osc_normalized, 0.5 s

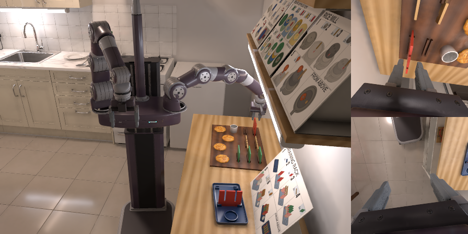R 346 -37 389, 0 0 -100, 0 100 0, 94. L -175 725 132, -32 7 -94, -20 -98 0, 30. Base. Camera 1459 144 998, -89 3 -46, 4 100 0

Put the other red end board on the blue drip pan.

[0.001, -0.002, 0.000, 0.000, 0.000, 0.000, -1.00, -0.047, 0.022, -0.002, 0.002, 0.008, 0.033, 0.37, 0.000, 0.000, 0.000]
